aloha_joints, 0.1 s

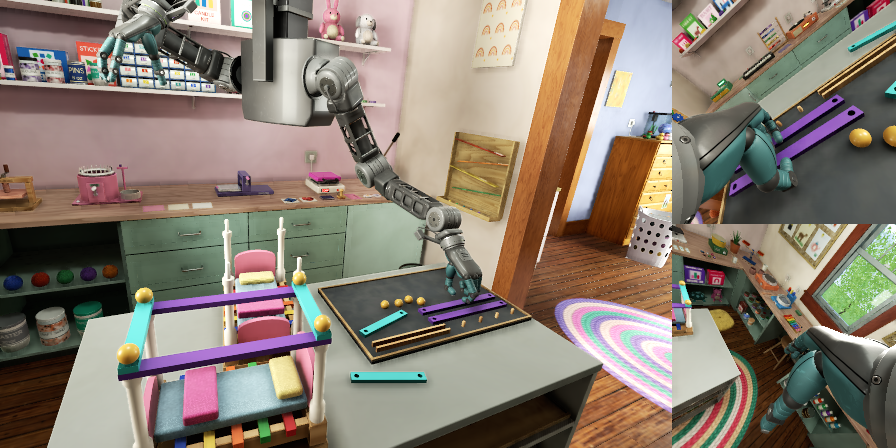R joints 112 15 -91 92 -104 85 -102, 544 49 517, 0 0 -100, 100 0 0, 96, tips 15 -12 123, 21 106 124, 4 106 125, -13 107 122. L joints -28 9 63 88 33 -40 -6, 128 740 23, 5 9 -99, -52 -85 -11, 15, tips 17 -26 106, 17 -68 108, 6 -43 74, -10 -40 66. Torso joints 604. Base. Camera 1006 909 507, -79 -51 -34, -56 82 6
[-0.493, 0.164, 1.093, 1.542, 0.583, -0.705, -0.106, 0.16, 0.017, -0.026, 0.106, 0.017, -0.068, 0.108, 0.006, -0.043, 0.074, -0.010, -0.040, 0.066, 1.962, 0.261, -1.595, 1.612, -1.820, 1.492, -1.778, 1.00, 0.015, -0.012, 0.123, 0.021, 0.106, 0.124, 0.004, 0.106, 0.125, -0.013, 0.107, 0.122, 0.604, 0.000, 0.000, 0.000]

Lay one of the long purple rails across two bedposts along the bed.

[-0.486, 0.167, 1.084, 1.512, 0.586, -0.680, -0.116, 0.16, 0.017, -0.026, 0.106, 0.017, -0.068, 0.107, 0.006, -0.044, 0.074, -0.010, -0.040, 0.065, 1.962, 0.262, -1.595, 1.613, -1.820, 1.492, -1.778, 1.00, 0.015, -0.012, 0.123, 0.021, 0.106, 0.124, 0.004, 0.106, 0.125, -0.013, 0.107, 0.122, 0.604, 0.000, 0.000, 0.000]
